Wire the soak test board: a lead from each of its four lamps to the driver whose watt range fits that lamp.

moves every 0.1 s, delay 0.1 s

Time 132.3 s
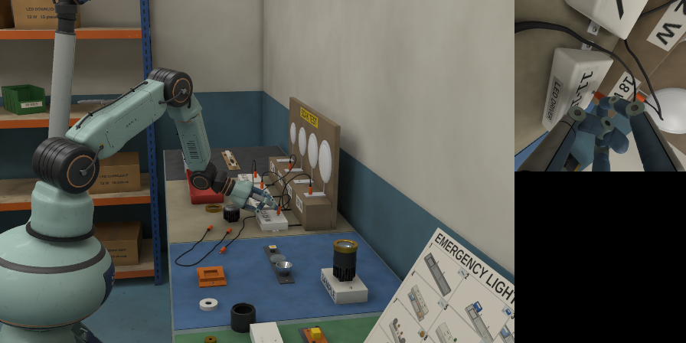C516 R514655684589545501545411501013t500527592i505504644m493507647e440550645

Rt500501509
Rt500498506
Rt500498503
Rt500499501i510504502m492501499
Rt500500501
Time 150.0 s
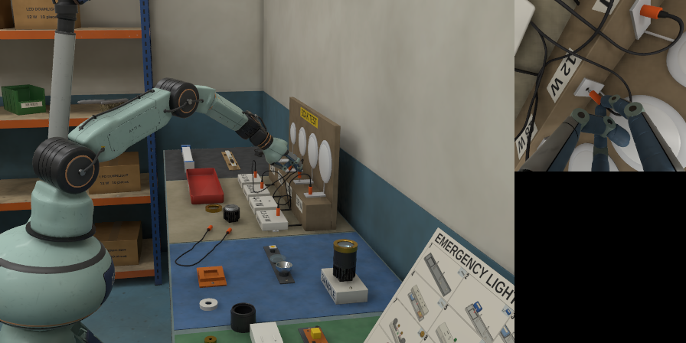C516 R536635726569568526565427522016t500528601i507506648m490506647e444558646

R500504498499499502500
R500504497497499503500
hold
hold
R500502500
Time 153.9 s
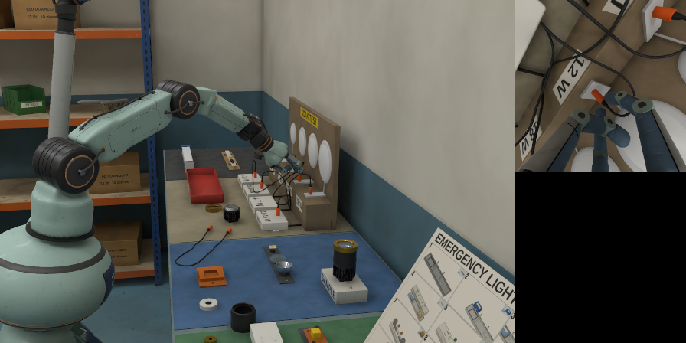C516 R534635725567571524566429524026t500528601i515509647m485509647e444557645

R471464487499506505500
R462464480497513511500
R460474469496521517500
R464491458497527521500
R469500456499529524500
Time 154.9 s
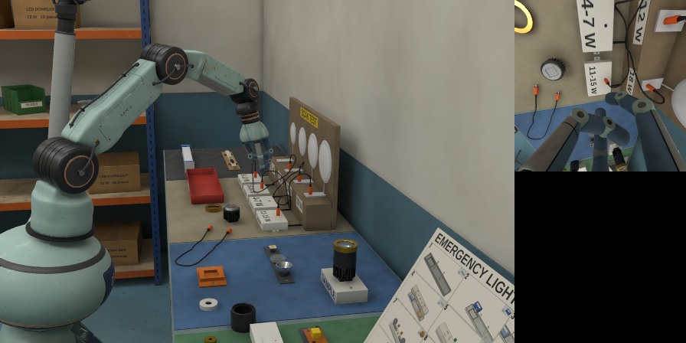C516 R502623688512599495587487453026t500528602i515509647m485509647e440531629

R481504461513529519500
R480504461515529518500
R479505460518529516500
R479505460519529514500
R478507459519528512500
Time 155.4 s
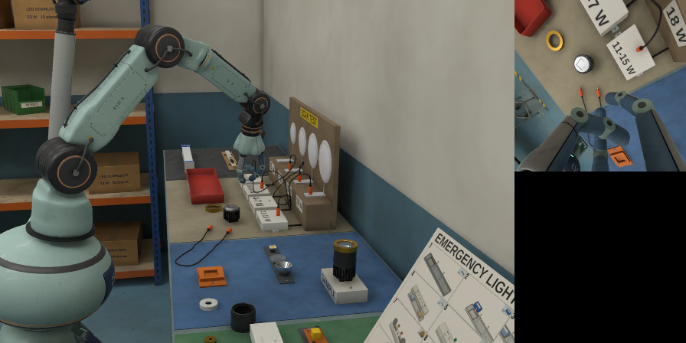C516 R490625667486595526548530417026t500528602i515509647m485509647e439518608

R477510460519527509500
R479514464518524506500
R481518468516522504500
R484523475514518503500
R487527483512515501500
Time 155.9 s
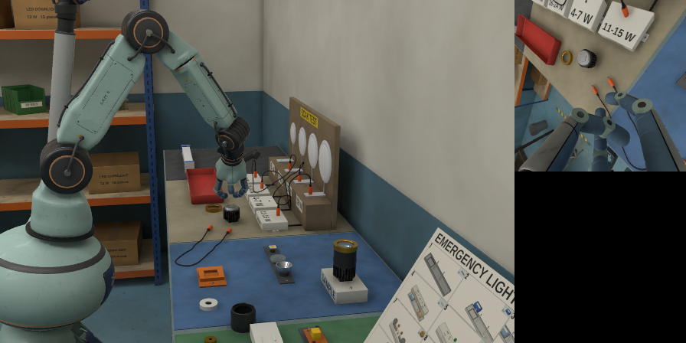C516 R479633650495580560507560420026t500528602i515509647m485509647e436511594

R491533492511514500500
R496536499509513500500
R500537504505508500500
R501534506503503499500
R501521504501501499500
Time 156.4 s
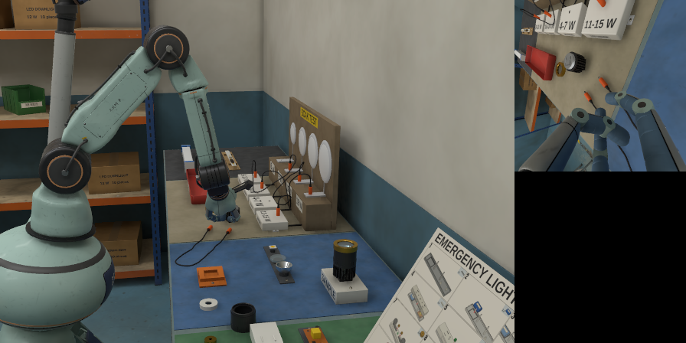C516 R477652649507571570493571430026t500528602i515509647m485509647e450523597

hold
hold
hold
R500504508
R501509516
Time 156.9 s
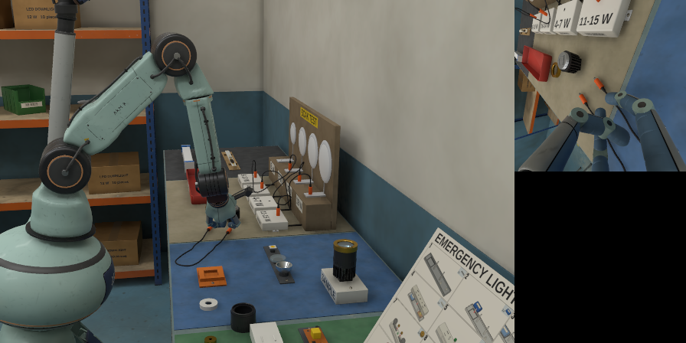C516 R478654650507571570493571430026t500528602i515509647m485509647e452525598

R501514520500501500500
R501516520
R501518515
R501517509
R500513504
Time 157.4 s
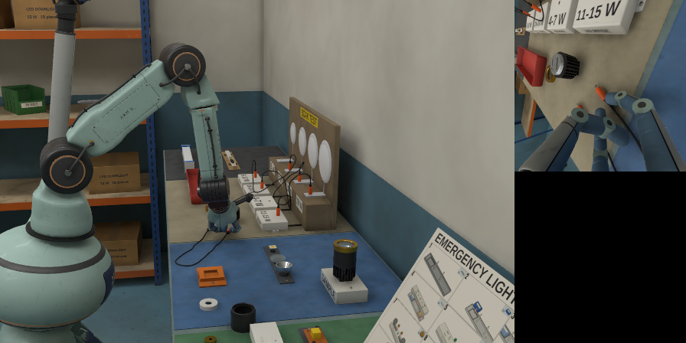C516 R478662659508571570492571430026t500528602i515509647m485509647e456533605

R500508501
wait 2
R500501500i501502501m500503501
Ri501503501m500504501
Ri491497500m510498499
Ri484493494m517494493
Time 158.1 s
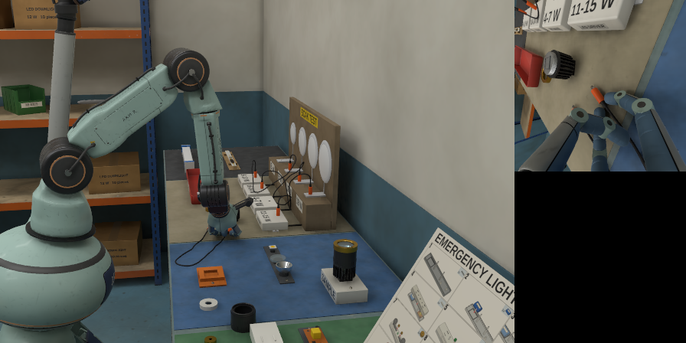C516 R478664659508571570492571430024t500528602i514507646m486507646e457534606

Ri486494494m515494494
Ri489496494m511496494
Ri490499495m509498495
Ri491500496m509499496
hold
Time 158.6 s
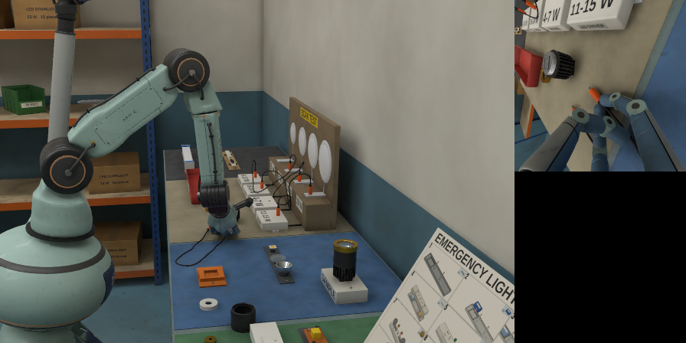C516 R478665659508571570492571430015t500528602i509503645m492503645e457535606

hold
hold
hold
R501485499
R502469497499500500500
R502459494497496501500
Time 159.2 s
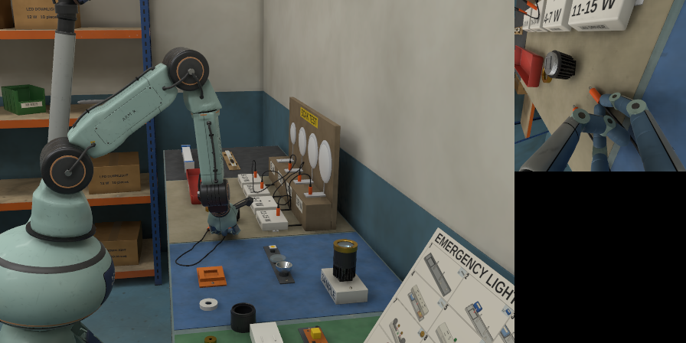C516 R478660659508571570492571430015t500528602i509503645m492504645e453529604

R503454492494492501500
R505456491491490501500
R505461492490490500500
R506462493490489500500
R505463494489487500500
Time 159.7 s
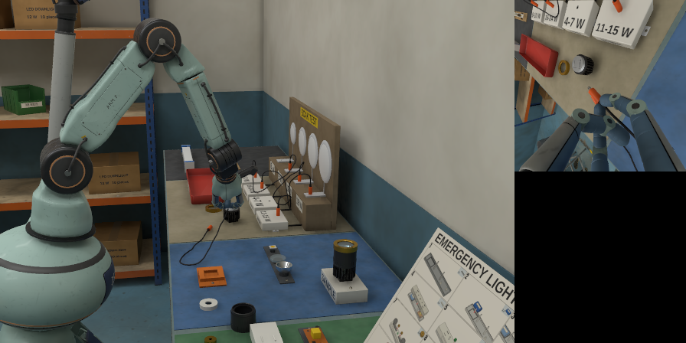C516 R480637654498580560503560420015t500528602i509503645m492504645e437513597

R504460495487485499500
R503457498485483497500
R500450506481479495500
R498449516478476493500
R496461533478474491500
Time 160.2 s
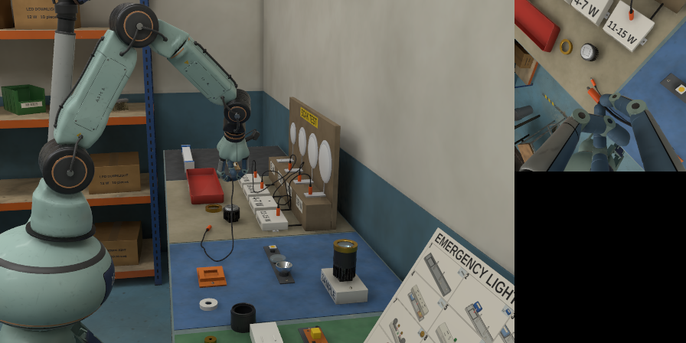C516 R481613654488594532535534413015t500528602i509503645m492504645e425506597

R495479549479473489500
R501498556480473486500
R509512556481473484500
R515521555483473482500
R518526551486473480500
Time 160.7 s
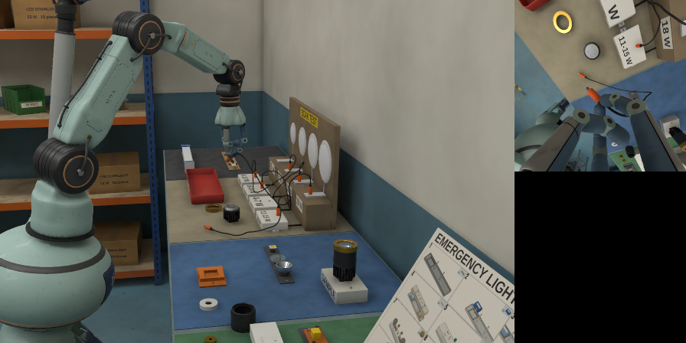C516 R483608680508599491577488437015t500528602i509503645m492504645e429518622

R521531549489472478500
R524535549491473477500
R526538549493474477500
R527540546495476479500
R529545541497478481500
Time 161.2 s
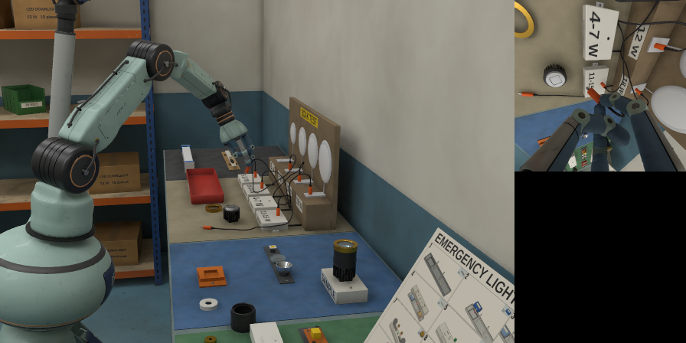C516 R497626707552584489583446485015t500528602i509503645m492504645e429538645

R529547534499482485500
R525543523500489491500
R520534512501495496500
R512520504
hold
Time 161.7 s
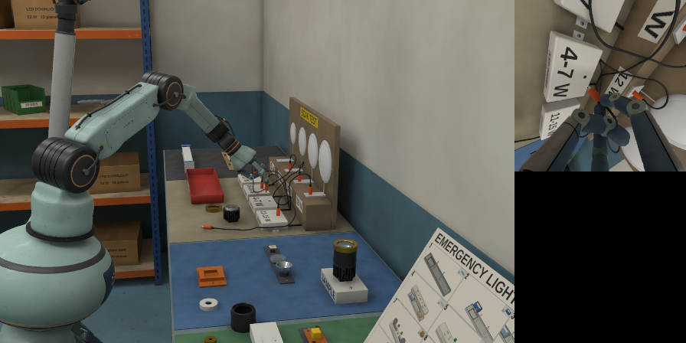C516 R509646721568573500573432503015t500528602i509503645m492504645e433557653

hold
hold
hold
hold
R502505499
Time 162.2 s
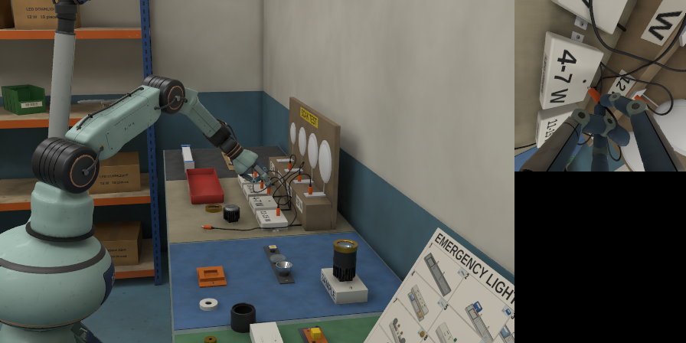C516 R510647721568573501573432503015t500528602i509503645m492504645e434557653

R504510499
R503510500
R501507500
R500505500
R499505500500500499500
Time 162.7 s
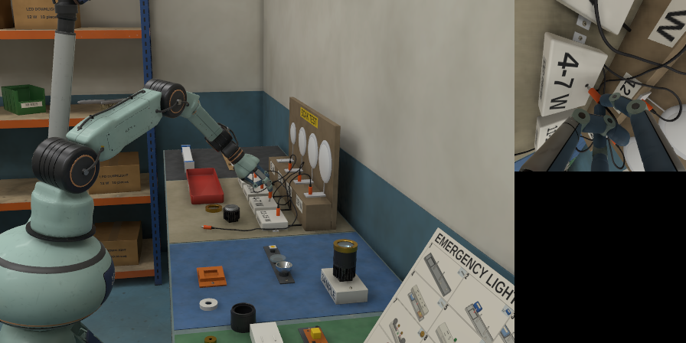C516 R511651721568573501573432503015t500528602i509503645m492504645e435560654

R498505500501501498500
R496504501501502497500
R497504501501501498500
hold
hold
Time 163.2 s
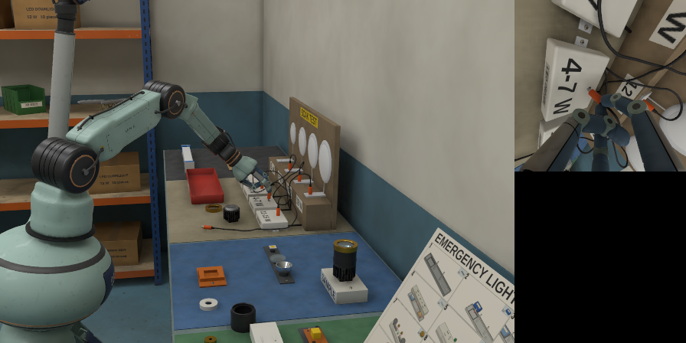C516 R510652721571571501571429500016t500528602i509505646m493506645e434561655

R500502499
hold
hold
R500499500
R500495500
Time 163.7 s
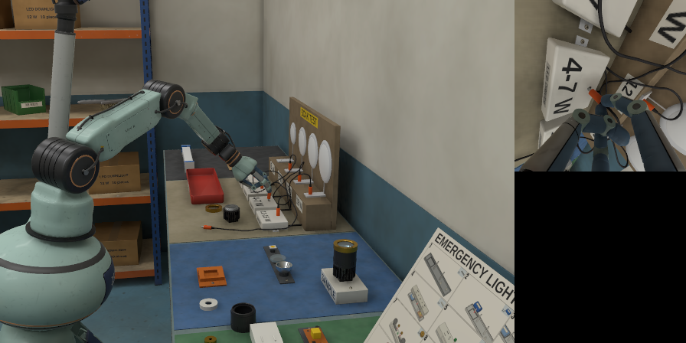C516 R510652721571571501571429500015t500528602i509504646m492505645e434560654

R501493500
R501493500
R500496500
hold
hold
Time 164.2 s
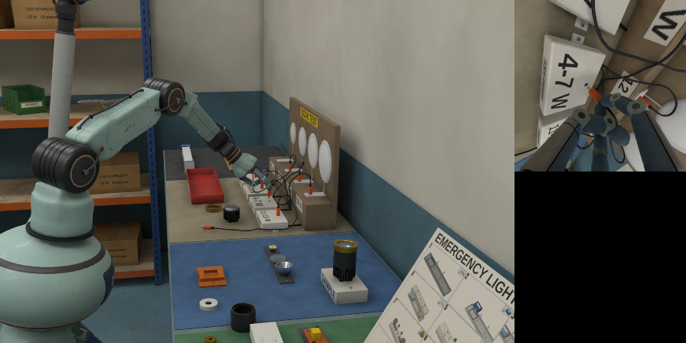C516 R510649721571571501571429500015t500528602i509504645m492504645e433559654

hold
R502503499
R503505498
R502506499
R500505500
R498504501
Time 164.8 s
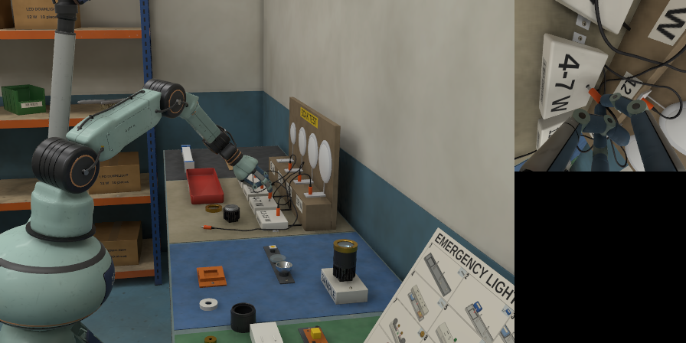C516 R511652721571571501571429500015t500528602i509504645m492504645e434560654

R496504501
hold
R499502500
hold
hold
R500504500
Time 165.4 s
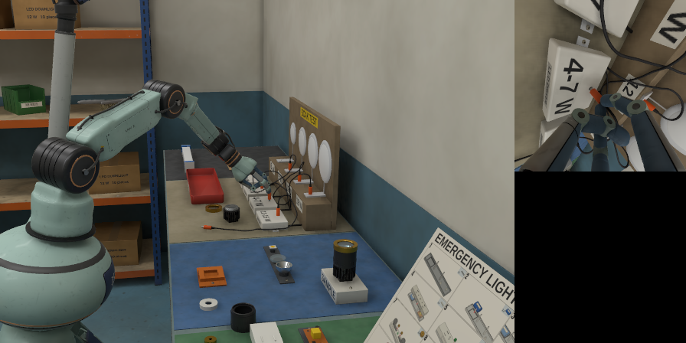C516 R510652721571571501571429500015t500528602i509504645m493505645e434560654

R499507500
R499508500
R499509500
R499510500
R499511500t500500499
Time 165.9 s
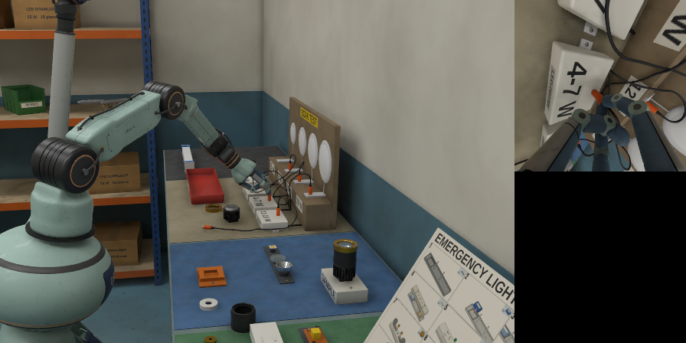C516 R509655721571570501570429500017t500528602i509507646m493507645e434562655

R499510500
R499511500m509494495
Rt500500501i491493495
Rm509491494
Ri491493495m509492495
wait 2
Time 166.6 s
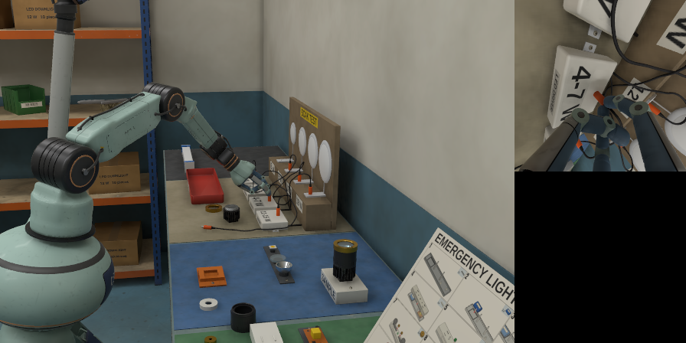C516 R508656721572570501570428500020t500528602i509510646m492510646e433563656

R502503499
R503498499
R503496499
R502496499t500500499i491496495
R501497499i491499496m508498496
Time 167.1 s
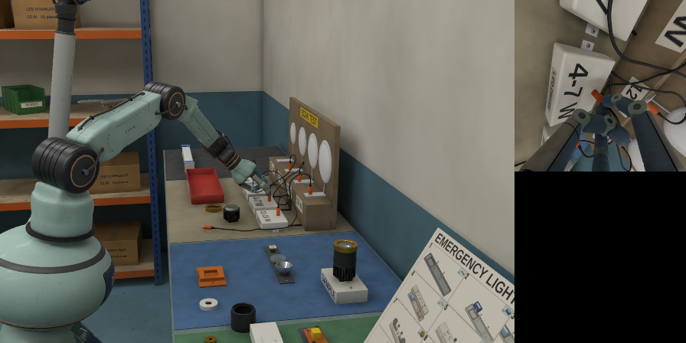C516 R509654721571571501571429500015t500528602i509505646m493505645e434561655

Rt500500501m506500497
R500499500t500500501i493502497m506501498
hold
Ri507504500m492504500
Ri509505499m491505499
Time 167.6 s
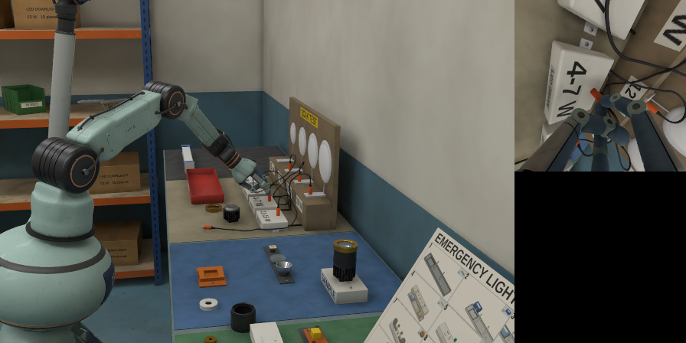C516 R509654721571571501571429500014t500528603i508505645m493504645e434561655

Rt500500499i510504499m491505499
Rt500500498i508504500m492504500
Ri502501502m497501502
Ri499500503m500500503
Rt500500501i497499502
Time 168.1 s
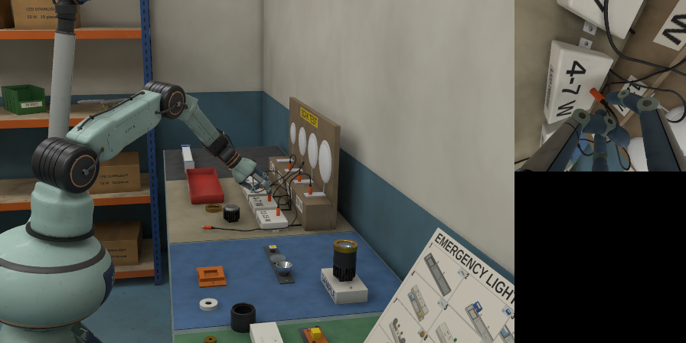C516 R509654721571571501571429500030t500528601i518510645m483510645e434561655

hold
Rt500500502
hold
hold
R493488500
R485474500500501501500
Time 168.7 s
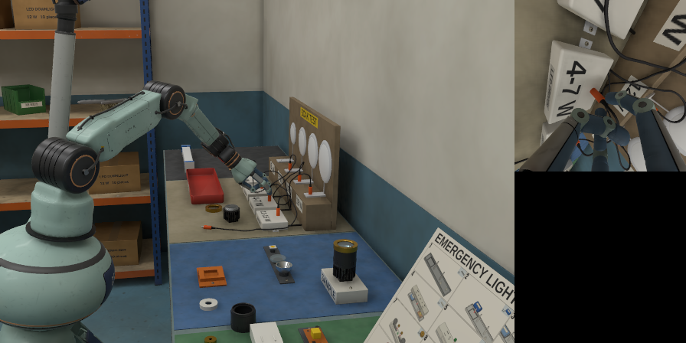C516 R509653721571571501571429500027t500529603i515509646m485509647e433559654

R476461500500502506500
R471454497500503512500
R472459483500505521500
R475471468501507528500
R481483459503508532500
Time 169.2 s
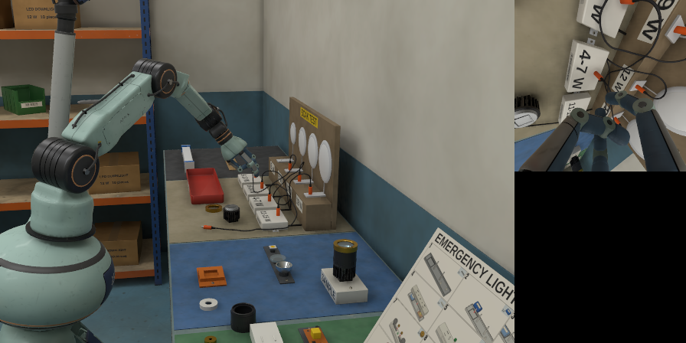C516 R495633716553585497585447496026t500528603i515509646m485509647e430539645

R485490453504509534500
R489496453505508534500
R490499452506508535500
R491502451507509536500
R491504452508509535500
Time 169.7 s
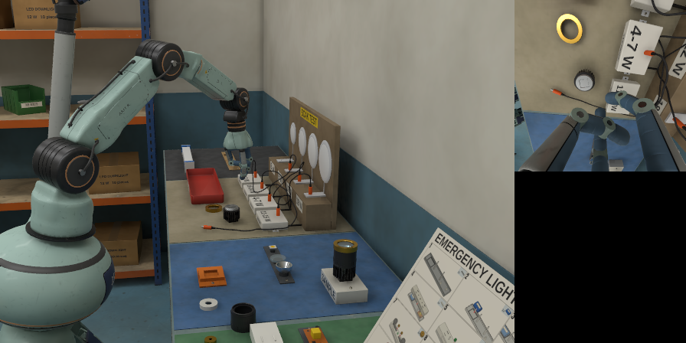C516 R486630691493600502597507479026t500529603i515509646m485509647e441530627

R489510450509508534500
R488519451511508533500
R487534462511508530500
R486547474509507525500
R488547488505504516500
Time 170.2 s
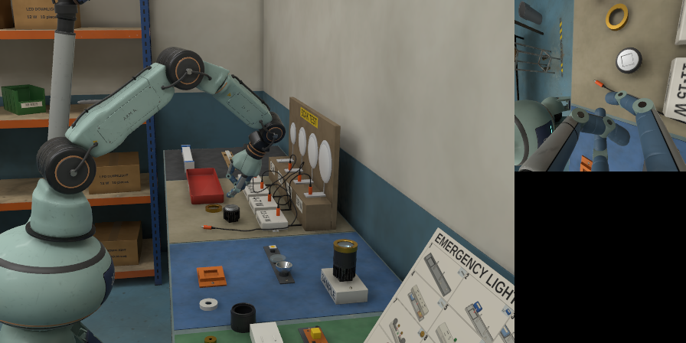C516 R478641668441577524572563472026t500529603i515509646m485509647e458541616

R492536498502501506500
R496519501
hold
R500500500
hold
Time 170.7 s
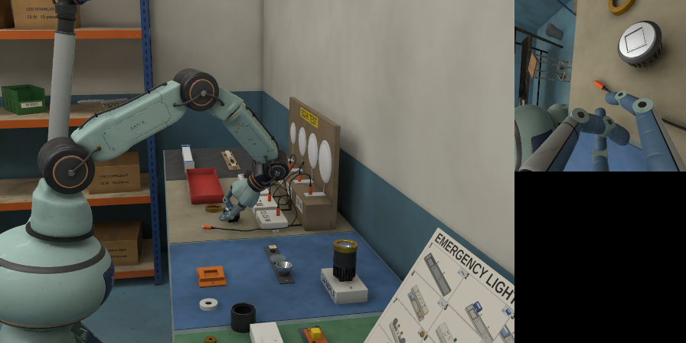C516 R475653666435571527565571473026t500529603i515509646m485509647e461548617

R499501500
R494505503
R488510505
R483514507
R482517508
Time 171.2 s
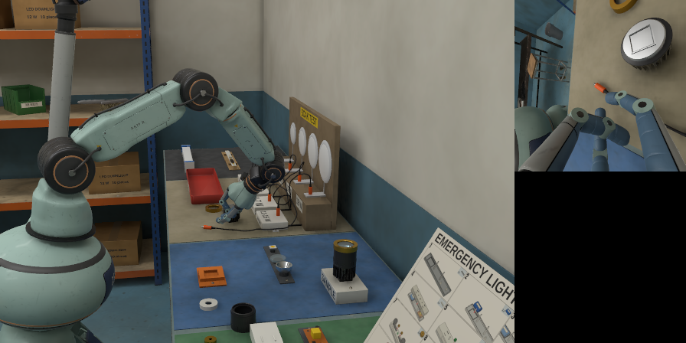C516 R470657668435571527565571473026t500528603i515509646m485509647e461549619

R486519506
R492518503
R497513501
R499508501
hold
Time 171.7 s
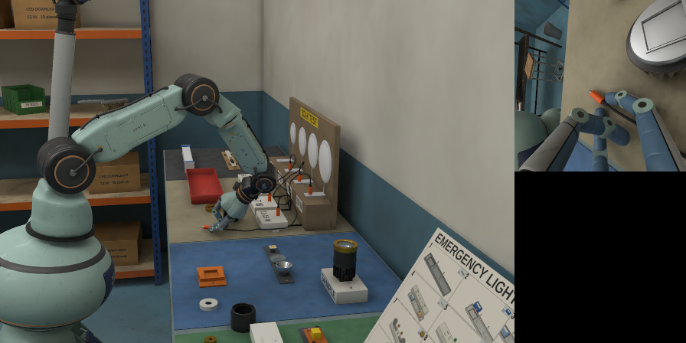C516 R466664670435571527565571473025t500529603i515508646m485507646e461553622

R500502500i500502501m501503500
Ri500503502m501505501
Ri501505502m501507501
Ri491498501m510500500
Ri484494494m517495494
Rm515495494
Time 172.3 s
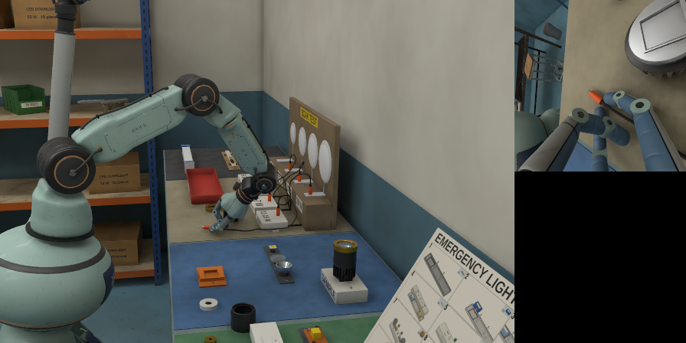C516 R466665670435571527565571473017t500529603i509505647m491506646e461553622

Ri490499496m508499497
hold
Ri491502497
Rm507500497
hold
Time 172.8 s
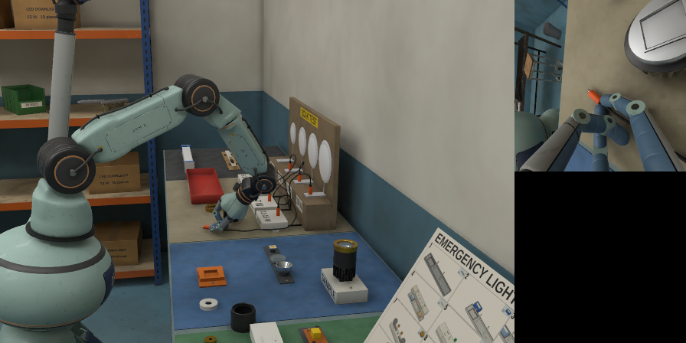C516 R466665670435571527565571473016t500528603i508504646m491505646e461553622

hold
hold
R501485500
R503468500499500498500
R507453501496498488500
R510445502492496477500
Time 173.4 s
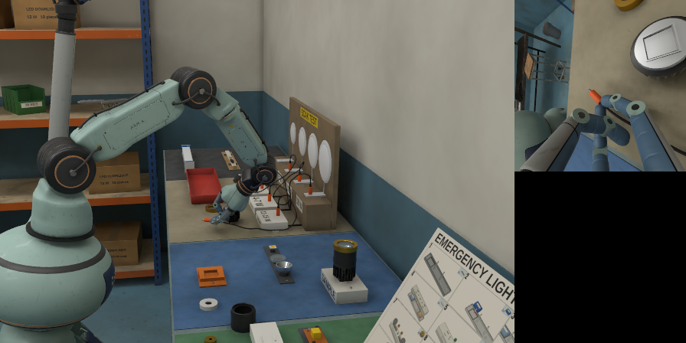C516 R468653670440576525571565472017t500529603i508505646m491506646e456542620

R511446503490496469500
R510455502489496466500
R509460502489496464500
R508464502490496465500
R508466503491496466500
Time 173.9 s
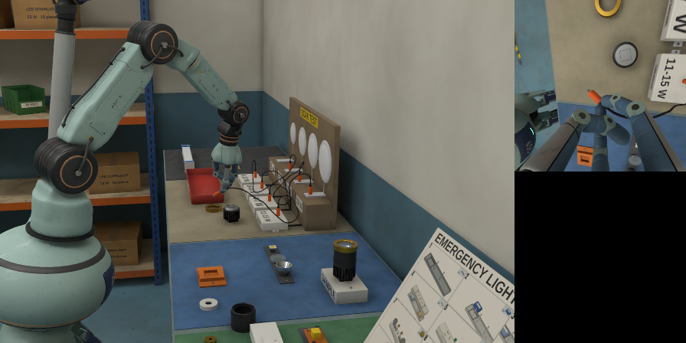C516 R475629670497600505596504472017t500529603i508505646m491506646e431515614

R507471502492497469500
R507472502493497470500
R507472502494497471500
R509469501494498470500
R510467501495498470500
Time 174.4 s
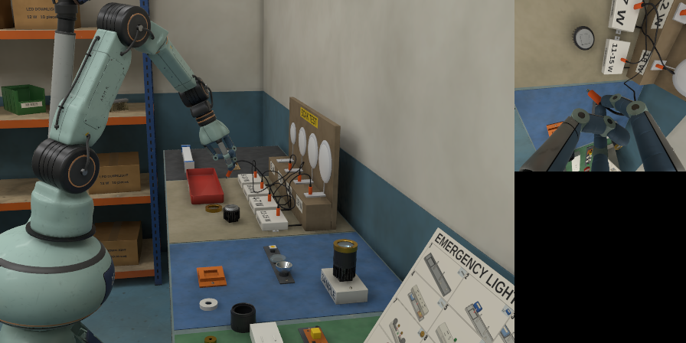C516 R481612671551586495584449479017t500529603i508505646m491506646e417507611

R511466502496498473500
R510470501497499480500
R507481501499500489500
R503494500500500496500
R501500500
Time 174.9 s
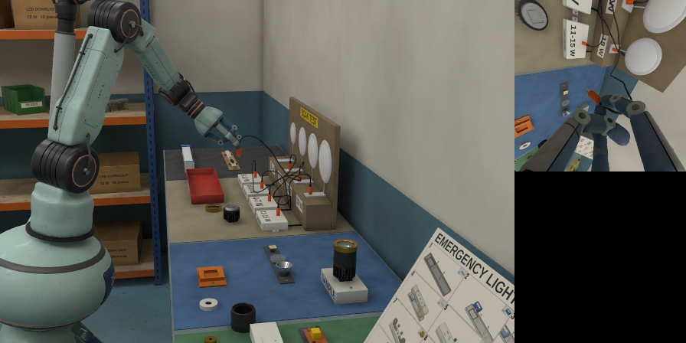C516 R486599672574566494565426483017t500529603i508505646m491506646e413505610

hold
hold
R500500500
hold
hold
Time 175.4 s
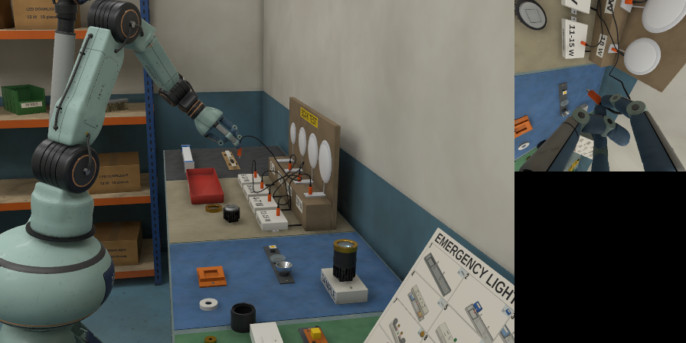C516 R486599672575566494565426483017t500529603i508505646m491506646e413505610

hold
B500501500
B499503500
B498508500
B497513500
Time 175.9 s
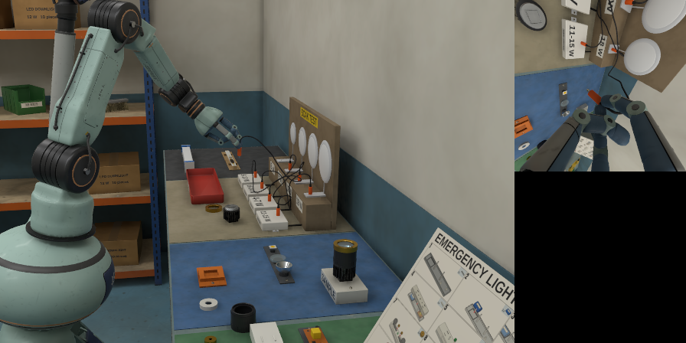C516 R485599673575566494565426483017t500529603i508505646m491506646e413505612

B496519500
B494524500
B493527500
B492530500
B492533500
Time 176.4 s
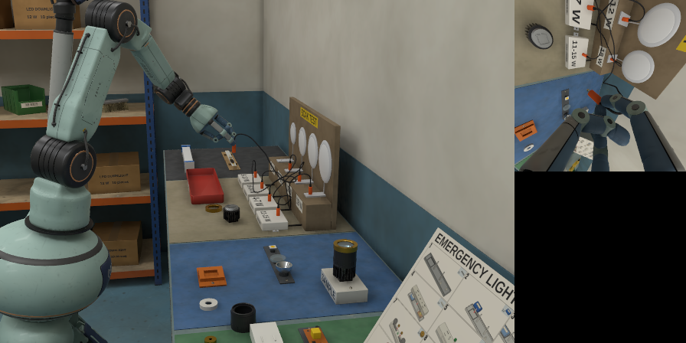C516 R479599685575566494565426483017t500529603i508505646m491506646e407505624

B492535500
B491536500
B491536500
B491536499
B492535499
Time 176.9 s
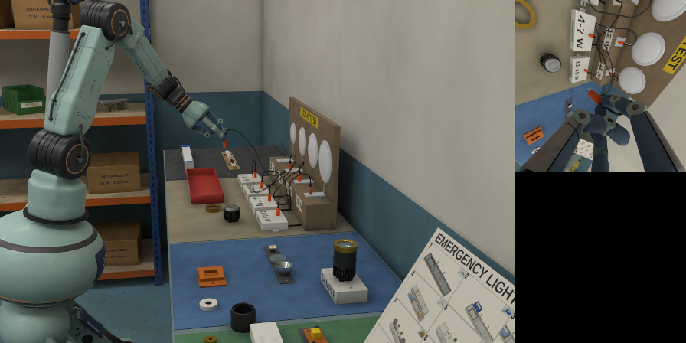C516 R471599704575566494565426483017t500529603i508505646m491506646e399505642

B492533500
B493530500
B494526500
B495522500
B496517500
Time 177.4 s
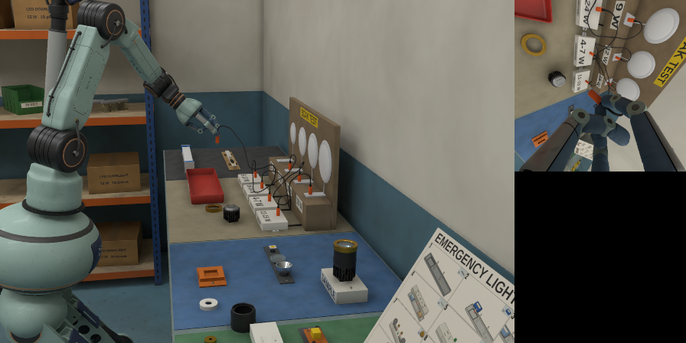C516 R464599719575566494565426483017t500529603i508505646m491506646e392505657

B497512500
B498507500
B499503500
B501504500
B503508500
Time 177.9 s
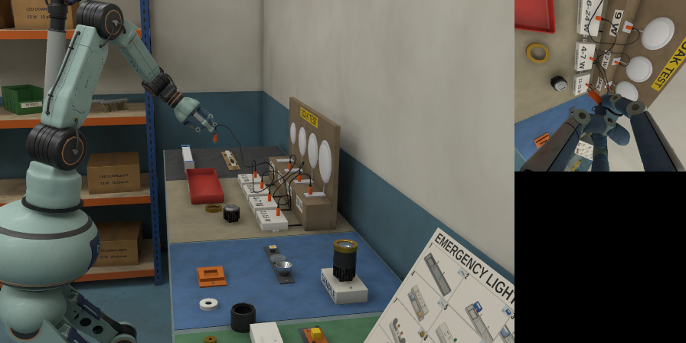C516 R463599722575566494565426483017t500529603i508505646m491506646e391505661

B504514500
B506520500
B507524501
B509528501
B510531501
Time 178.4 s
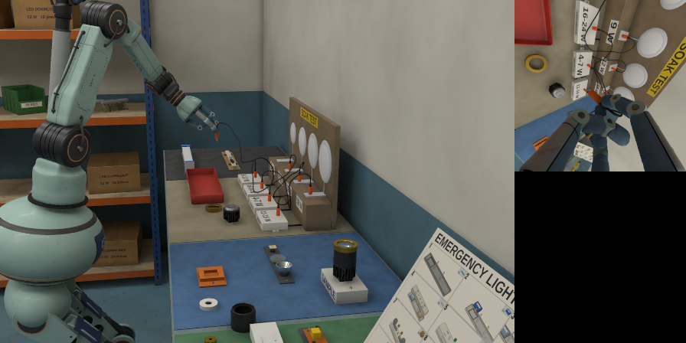C516 R464599734575566494565426483017t500529603i508505646m491506646e392505672

B510534500
B510535500
B511536501
B511536501
B511535501
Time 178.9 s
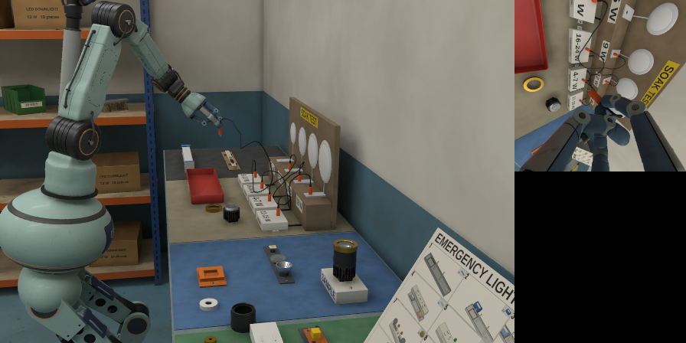C516 R466599754575566494565426483017t500529603i508506646m491506646e394505692

B511533500
B510532500
B508528501
B507525501
B506520500
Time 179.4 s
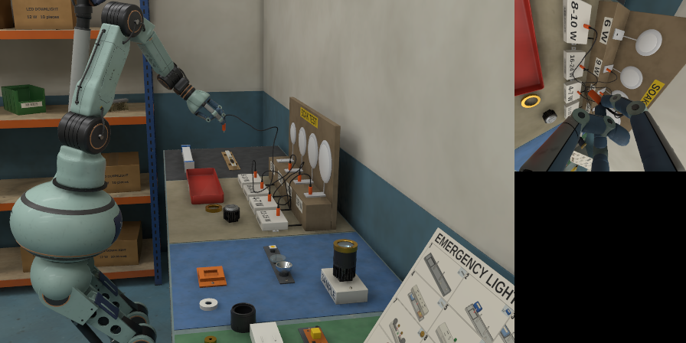C516 R467599772575566494565426483017t500529603i508505646m491506646e395505710

B505515500
B504510500
B502505500
hold
hold
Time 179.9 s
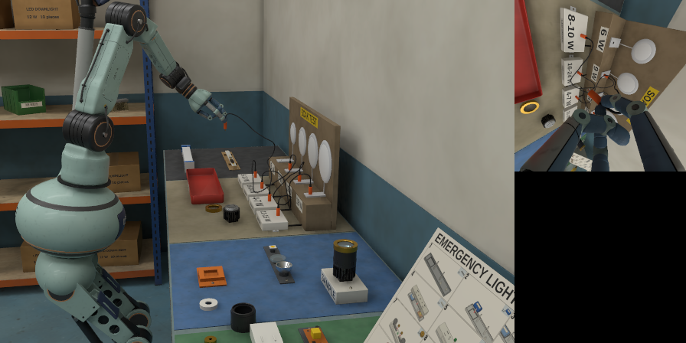C516 R468599777575566494565426483017t500529603i508505646m491506646e396505715

hold
hold
hold
hold
hold
